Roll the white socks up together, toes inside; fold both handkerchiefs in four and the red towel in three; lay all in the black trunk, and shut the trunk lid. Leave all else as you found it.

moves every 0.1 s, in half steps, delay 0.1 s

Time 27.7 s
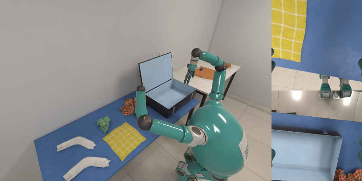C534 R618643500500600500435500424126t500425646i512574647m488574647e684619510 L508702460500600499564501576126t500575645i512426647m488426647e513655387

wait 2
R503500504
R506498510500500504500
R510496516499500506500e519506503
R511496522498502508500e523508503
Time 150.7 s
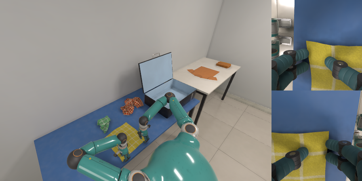C534 R513750425499600500570501428024t500480646i512520647m488520647e570668467 L474750386500600500431500572021t500520645i512481646m488482646e423666338

R501504503t500506500i500494500m500495500 Lt500496500i500505500m500505500
Rt500506500i500494500m500495500 Lt500496500i500505500m500505500
Rt500505500i500495500m500495500 Lt500496500i500504500m500505500
Rt500505500i500495500m500495500 Lt500496500i500504500m500505500
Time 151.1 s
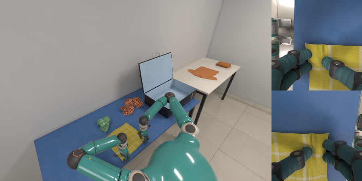C534 R513750425499600500570501428012t500486645i512514647m488515647e570668467 L474750386500600500431500572011t500515645i512487646m488487646e423666338

Rt500505500i500495500m500495500 Li500504500m500505500
Rt500505500i500495500m500495500 Lt500497501i500504500m500505500
Rt500505500i500495500m500495500 Lt500497501i500504500m500505500
Rt500504500i500495500m500495500 Lt500497500i500504500m500505500
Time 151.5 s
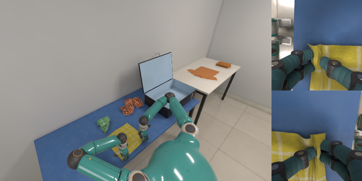C534 R513750425499600500570501428001t500491645i512510647m488510647e570668467 L474750386500600500431500572003t500511645i512491646m488492646e423666338

Rt500504500i500495500m500495500 Lt500496500i500504500m500505500
Rt500504500i500495500m500495500 Lt500496500i500505500m500505500
Rt500501500i500494500m500494500 Li500505500m500505500
Rt500500499i500493499m500493499 Lt500501500i500506500
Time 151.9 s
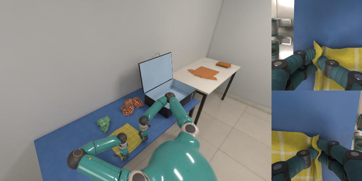C534 R513749425499600500570501428000t500493646i512506648m488507648e570668467 L474750386500600500431499572000t500509646i512494647m488496647e423666338

Rt500508497i500493497m500493497 Lt500494497i500506497m500506497
Rt500522488i500484491m500484491 L497506501t500480490i500515492m500516492
Rt500533479i500476485m500476485 Lt500469481i500522486m500524485
Rt500534476i500474483m500474483 Lt500467478i500525484m500527483
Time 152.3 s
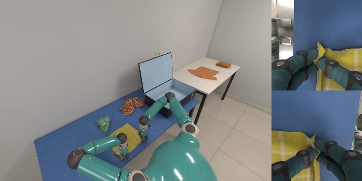C534 R513750425499600500570501428000t500494646i512503647m488505647e570668467 L474750387500600500431500572000t500508645i512496647m488498647e423666338

Ri500475484m500474484
Rt500532477 Li500524485m500526484
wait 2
R485466519499500497500e502474496 L480466517e503474490
R466428539 L461428536e507454486
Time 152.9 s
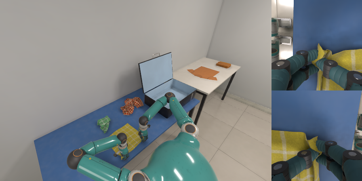C534 R513750425499600500570501428000t500495645i512502646m488504646e570668467 L474750387500600501431500572000t500506644i512497646m488499646e423666338

R454410548 L453410548e507456486
R453414552 L449414550
R449418555 L447420554
R446422555 L445422555
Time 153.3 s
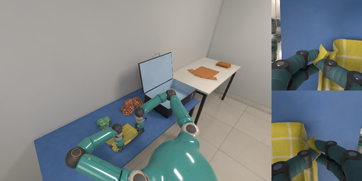C534 R504734434500600500570500428000t500495645i512502646m488504646e570660466 L465734396500600500431500572000t500506644i512497646m488498646e424658336

R445422557 L444422556
R450428553 L447428554
R469456533 L467456533
R489484512
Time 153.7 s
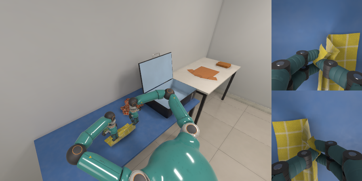C534 R492717446500600500570500428000t500495645i512502646m488504646e565655463 L453718408500600500431500572000t500506644i512497646m488498646e426654338

hold
L500500500
R502502501
hold
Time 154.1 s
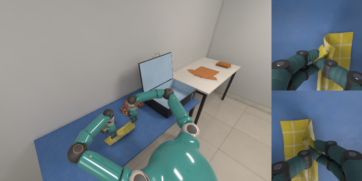C534 R491715448500600500570500428000t500496645i512502646m488504646e564655462 L452716409500600500431500572000t500506644i512497646m488499646e426654339

hold
hold
hold
hold
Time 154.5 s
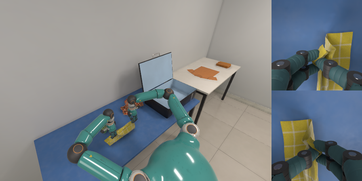C534 R491715448500600500570500428000t500496645i512502646m488504646e564655462 L452716409500600500431500572000t500506644i512497646m488499646e426654339

hold
hold
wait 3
R494530512494498495500 L494532511494498495500
R484562526488498489500 L486562522489496490500e502532535
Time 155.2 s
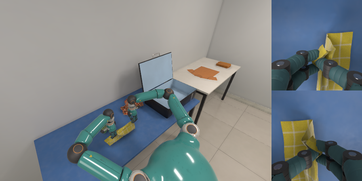C534 R491716448500600500570500429000t500496645i512502646m488504646e563656463 L451716409500600500430500572000t500506644i512497646m488499646e426655341

R472580537489498490500 L473578534491498491500e504538540
R464578542 L464578540496498495500
R460576542499500497500 L461576540497500496500
R457574543499500497500 L458576541
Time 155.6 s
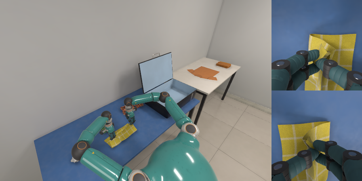C534 R485732455506600493570491430000t500496645i512502646m488504646e554667462 L446732416506600494429509570000t500506644i512497646m488499646e427664349

R458572541497500496500 L457574543497500496500
R464566538496500495500t500531478i500476485m500475485 L463566537494500495500t500470480i500523486m500525485
R479540523496500495500t500522485i500484490m500483490 L477540522t500478487i500515491m500516490
R494514508t500503496i500500497m500499497 Lt500496496i500499498m500499497
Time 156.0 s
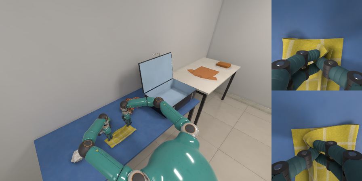C534 R477745463509599491570487430000t500496645i512502646m488504646e545676458 L438746424510599490430514570000t500506644i512497646m488499646e430673356

Rt500489500i500512500m500511500 L498500499t500509501i500488501m500487500
R500500500t500487501i500514501m500513501 Lt500512502i500487502m500485501
Rt500487502i500514502m500512501 Lt500512502i500488501m500486501
Rt500494501i500506501m500505501 Lt500505501i500495501m500494501
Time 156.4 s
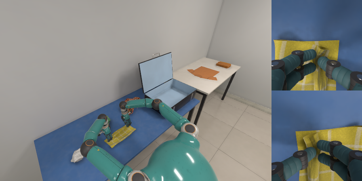C534 R477747464510599490570486430007t500488644i512511645m488512646e543677457 L437748424509599490430514570007t500513645i512489646m488489646e430674358

Rt500499500i500501500 Lt500501500i500499500m500499500
R497500501501500503500t500496500i500504500m500505500 L499500502t500504500i500496500m500497500
R489502512505500507500t500495500i500505500 L487500511506500505500t500505500i500494500m500495500
R480502526511500510500t500496500i500504500 L475500521511500510500t500503500i500496500m500497500
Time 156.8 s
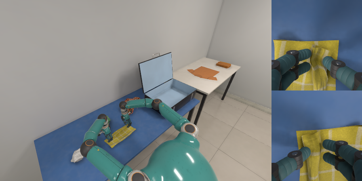C534 R476747464509599491570487430022t500480645i512519646m488519647e543677457 L437748425509599491430513570021t500520646i512482647m488482647e430674358

R478490529512500511500t500495500i500505500m500505500 L470490523512500511500t500505500i500494500m500494500
R481472524511498510500i500504500 L474474520511500510500
R486452513507494508500 L482448509507500508500
R491440500504488505500 L491428495504500505500
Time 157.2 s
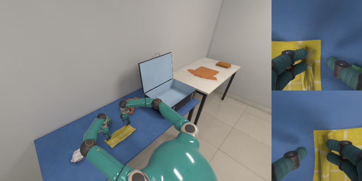C534 R471744470501600498571498430032t500475645i512524646m488524647e543674457 L431744429501600499429502571032t500525646i512476647m488476647e430671357

R499440479501474503500e509460500 L496416473502502501500
R504448462500460500500 L500412453500504500500
R509458448500452500500 L503414438500506500500
R511468440500446500500 L507418431500506500500
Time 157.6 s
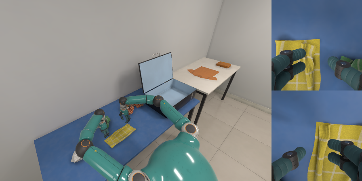C534 R471731465500600500585500448034t500474645i512525646m488525647e546667458 L430726423500600500431500572034t500526646i512475647m488475647e427661346

R511470440500442500500 L507420429500506500500e489452431
R508472441498442499500t500496500i500504500m500504500 L507424431498506499500
R504478445498440499500t500492500i500508500m500508500 L505436442498506499500
R495482453501440498500 L503452456
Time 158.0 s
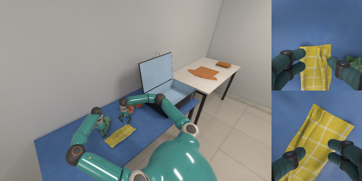C534 R473726453499600500598501483035t500473645i512526647m488526647e548664458 L432711409500600501434499575034t500526646i512475647m488475647e425653335

R485490459501440498500 L500472473498502499500
R476496465498440499500 L499486488
R473500470498440499500 L502496496
R472500472498438499500
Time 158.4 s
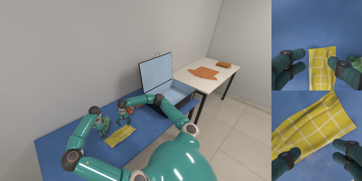C534 R471723444500600500596500528049t500466645i512532647m488532647e544663456 L432703403500600500435500576034t500526646i512475647m488475647e425651329

R472500472500438500500
R474500473500442500500
R484500483500464500500
R494500495
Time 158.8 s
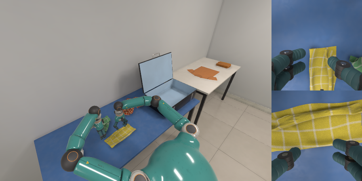C534 R465723438500600500574500567049t500466645i512533647m488533647e538665452 L432703403500600500435500576034t500526646i512475647m488475647e425651329

hold
hold
R510506519500528500500t500504500i500496500m500496500e511494508
R523512539500554500500t500505500i500495500m500495500
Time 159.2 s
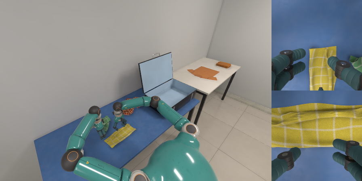C534 R464723437500600500572500569049t500466645i512533647m488533647e538665452 L432703403500600500435500576034t500526646i512475647m488475647e425651329

R530514547499564502500t500505500i500495500m500495500
R529516544500566500500t500505500i500495500m500495500
R525516542500566500500t500508498i500494499m500494499 L500506504
R520518540500564500500t500502500i500498500m500498500 L503516508
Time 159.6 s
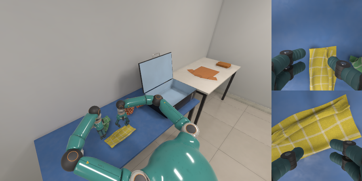C534 R470726447500600500596500528037t500473645i512527647m488527647e544665456 L432704403500600500435500576034t500526646i512475647m488475647e425651329

R512520533502562501500t500508498i500494499m500493499 L508534520500498500500
R505524525502560501500t500498501i500501500m500501500 L513552532500496500500
R498526517500556500500 L515572544500494500500
R492530511500554500500 L518584552500494500500
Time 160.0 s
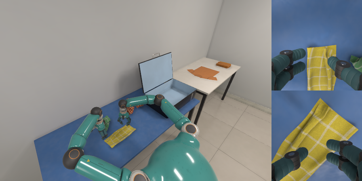C534 R472731454500600500598500482029t500477645i512523646m488523646e546667458 L434712408500600500434500575034t500526646i512475647m488475647e425655336

R489530508500556500500 L519590555500494500500
R490530506500556500500e488508494 L521592554500494500500e512538558
R487530507502554501500 L521592554502494501500e517538563
R489528508502550501500 L521584551502494501500
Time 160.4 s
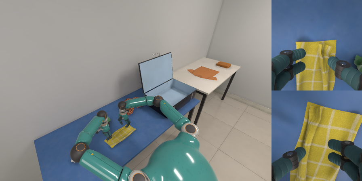C534 R470737455500600500586500448034t500474645i512525646m488525646e544669457 L438729418500600499431501572034t500526646i512475647m488475647e427661346

R494518503500532500500 L513552532
hold
hold
hold
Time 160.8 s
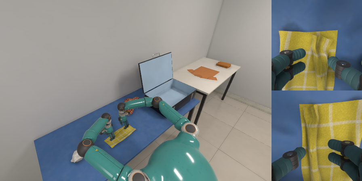C534 R469741456500600500571500429034t500474645i512525646m488525646e542671456 L441741425500600500429500570034t500526646i512475647m488475647e429667353

L500500500
hold
R496506498t500498500i500502500m500502500 L503506508t500502500i500498500m500498500
R490518493 L506516519
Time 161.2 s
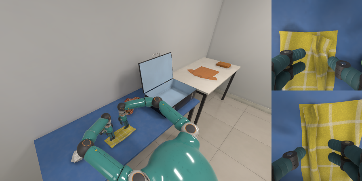C534 R469741456500600500571500430035t500474645i512526646m488526646e542671456 L441741426500600500429500571034t500526646i512474647m488474647e429667354

R489526490 L509526523
R490528493 L508528520
R493526496 L504526513
R497526496 L502528505
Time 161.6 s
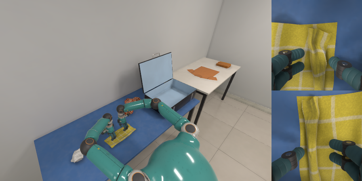C534 R467746454500600500571500430038t500472646i512527646m488527646e540674455 L442746430500600500429500571037t500528646i512473647m488473647e431670358

R501522498 L500522500
R500512500 L500510500
hold
hold
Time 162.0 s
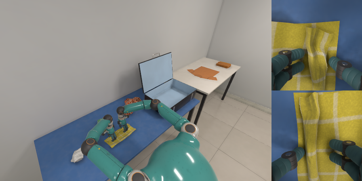C534 R467750454500600500571500430038t500472646i512527646m488527646e539676455 L442750430500600500429500571037t500528646i512473647m488473647e431673359

hold
hold
hold
R498498499
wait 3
R503500499t500497500i500503500m500503500 L503500499t500503500i500497500m500497500
R504500497t500495500i500504500m500504500 L505500496t500504500
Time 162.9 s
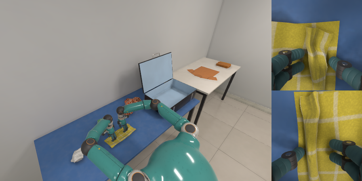C534 R466749454500600500571500430038t500472646i512527646m488527646e539676455 L442750430500600500429500571038t500528646i512473647m488473647e431673359

R505500496t500495500i500505500m500505500 L505500496t500505500i500495500m500495500
R505500496t500496500 L505500496i500497500m500497500
R505500496t500496500i500505500m500504500 L505500496t500505500i500495500m500495500
R505500496t500496500m500504500 L505500496
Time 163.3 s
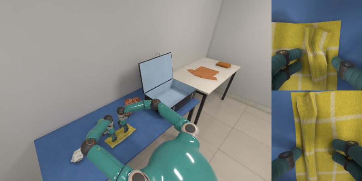C534 R467749453500600500571500430049t500467646i512532646m488532646e540676455 L443750429500600500429500571047t500533646i512469647m488468647e431672358

R505500496t500495500i500505500m500505500 L503500495t500505500i500494500m500494500
R505500496 L503500495i500496500m500497500
R505500496t500495500i500505500m500505500 L505500496t500505500i500494500m500495500
R505500496 L505500496i500496500
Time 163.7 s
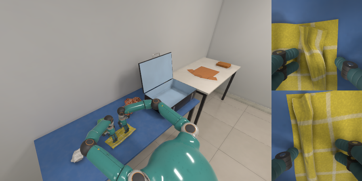C534 R468749452500600500571500430057t500462646i512537646m488536646e541675456 L444750428500600500429500571056t500537646i512464647m488464647e431672357

R505500496t500495500i500506500m500506500 L505500496t500506500i500494500m500494500
R505500496i500504500m500504500 L505500496t500504500i500496500m500496500
R505500496t500495500i500506500m500506500 L505500496t500506500i500494500m500494500
R505500496t500496500 L505500496t500504500
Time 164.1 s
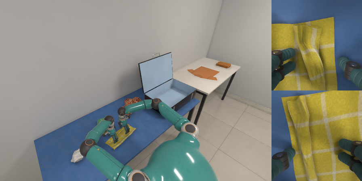C534 R469749451500600500571500430068t500457646i512542646m488542646e542675456 L445750427500600500429500571067t500543646i512458647m488458647e430672357

hold
hold
hold
R499488502 L500486500
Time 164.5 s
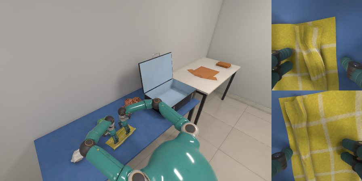C534 R470749451500600500571500430076t500453646i512546646m488546646e542675456 L446750427500600500429500571075t500547646i512454647m488454647e430672357

R501476503t500504500i500495500m500495500 L500476500t500496500i500504500m500504500
R502476505t500512500i500487500m500488500 L501476498t500488500i500511500m500512500
R503486506t500512500m500488500 L499486497i500512500m500512500
R503494508t500512500i500488500m500488500 L497494496498500499500t500488500i500512500m500512500
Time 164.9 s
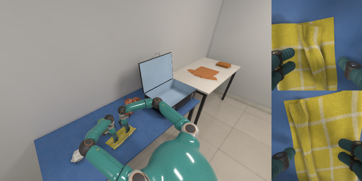C534 R470745451500600500571500430061t500460646i512538646m488539646e543673457 L446746427500600500429500571061t500540646i512461647m488461647e430670356

R502498510498500499500t500504499i500497500m500497500 Lt500496499i500503499m500503499
R503500511t500515496i500488498m500488498 L499500497t500485497i500512498m500512498
R503500511t500501500i500499500m500499500 L500502496t500497500i500502500m500502500
R502500510t500513497i500490498m500490498 L498502495498500499500t500485496i500512498m500511498
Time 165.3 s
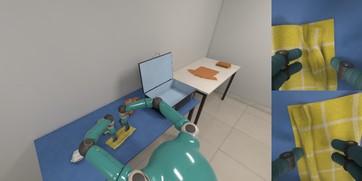C534 R471745454500600499571499430037t500473644i512528646m488528646e543673457 L445745426500600499429501571038t500527644i512472646m488472646e430669356

R502502510t500497502i500501501m500501501 Lt500503501i500500501m500499501
R503502511499500497500m500501501 L499500497
R503500511 L500500496i500496501
R503502508 L500502496
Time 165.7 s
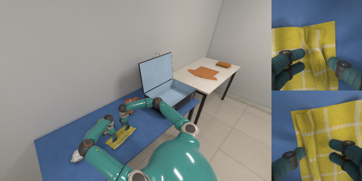C534 R471745456502600499571498430038t500473645i512527646m488527646e544673457 L445746425501600499429502571037t500527645i512474647m488473646e430670355

R503504506 L499504497499500497500
R502510505 L498510499
R500514504 L498514499
R499520502 L501520498
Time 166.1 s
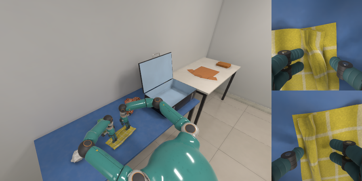C534 R472746457502600499571498430039t500471646i512528646m488528647e544674458 L445747425502600498429503571039t500529645i512472647m488472647e429670355

R500522500 L500522500
R500514500 L500514500
L500504500
L500502500
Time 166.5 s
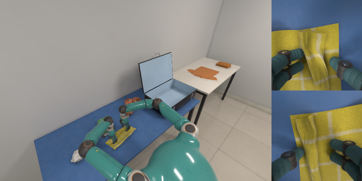C534 R472750457502600499571498430039t500471646i512528646m488528647e543676458 L445750424502600498429503571039t500529645i512472647m488472647e429672355

hold
Rt500497500i500503500m500503500 Lt500504501i500497500m500497500
R503502499t500496500 L503502499
R504502497t500495500i500504500m500504500 L504502497t500506501i500496500m500496500
R505502496t500494500i500504500m500504500 L505502496t500508500i500496500m500496500
R505502496t500494500i500504500m500504500 L505504496t500508500
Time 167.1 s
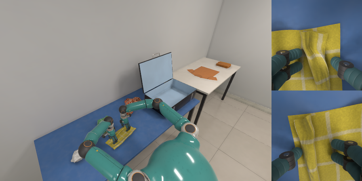C534 R472750457501600499571498430047t500467645i512531646m488531647e544676458 L446750424502600498429502571046t500532646i512469647m488469647e429672355

R505500496498500499500t500492500i500504500m500504500 L503504495t500509500i500496500m500496500
R504500497t500493500i500504500m500504500 L503502495t500508500i500496500m500496500
R504502497t500492500i500505500m500505500 L505502496t500508500i500495500m500495500
R505502496t500496500i500505500m500505500 L505502496t500508500i500494500m500495500
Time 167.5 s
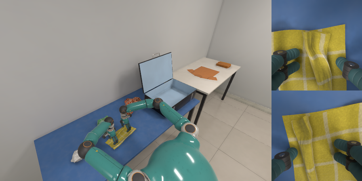C534 R473750456502600498571497430058t500460645i512535646m488535647e545676458 L446750423502600499429502571057t500540645i512465647m488465647e429672354

R505502496t500496500i500505500m500505500 L505502496t500507500i500494500m500495500
R505500496t500496500i500506500m500506500 L503502495t500507499i500494500m500494500
R505500496t500496500m500505500 L503502495t500506499i500495500m500495500
Rt500497500 L505502496t500504500i500496500
